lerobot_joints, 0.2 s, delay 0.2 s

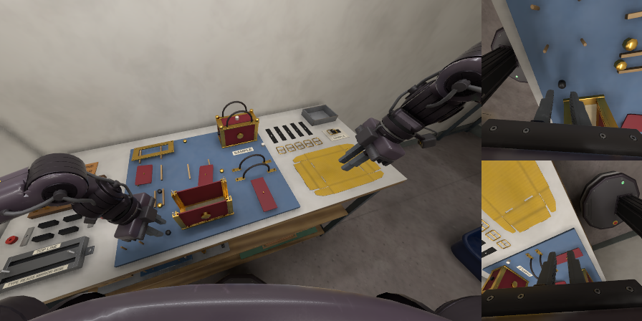R joints 139 72 -127 110 -80 31 43, 433 -300 215, 3 34 -94, -100 9 0, 17. L joints 115 88 -126 139 -70 2 52, 301 246 68, 1 -26 -97, 100 5 0, 25. Torso joints 741. Base. Head 0 50. Camera 131 0 588, 64 0 -77, 0 -100 0
{"right_j1.pos": 138.7, "right_j2.pos": 72.1, "right_j3.pos": -127.4, "right_j4.pos": 109.9, "right_j5.pos": -80.3, "right_j6.pos": 31.1, "right_j7.pos": 43.3, "right_grip.pos": 15, "left_j1.pos": 115.4, "left_j2.pos": 88.1, "left_j3.pos": -125.9, "left_j4.pos": 138.9, "left_j5.pos": -70.4, "left_j6.pos": 1.6, "left_j7.pos": 52.3, "left_grip.pos": 23, "t1.pos": 741.4, "forward.pos": 0.0, "left.pos": 0.0, "turn_left.pos": 0.0, "pan.pos": 0.1, "tilt.pos": 49.9}

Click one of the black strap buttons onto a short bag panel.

{"right_j1.pos": 138.7, "right_j2.pos": 72.1, "right_j3.pos": -127.4, "right_j4.pos": 109.8, "right_j5.pos": -80.3, "right_j6.pos": 31.1, "right_j7.pos": 43.3, "right_grip.pos": 15, "left_j1.pos": 113.2, "left_j2.pos": 86.6, "left_j3.pos": -127.1, "left_j4.pos": 138.1, "left_j5.pos": -67.6, "left_j6.pos": -0.5, "left_j7.pos": 52.0, "left_grip.pos": 23, "t1.pos": 741.4, "forward.pos": 0.2, "left.pos": 0.0, "turn_left.pos": 0.0, "pan.pos": 0.1, "tilt.pos": 49.9}
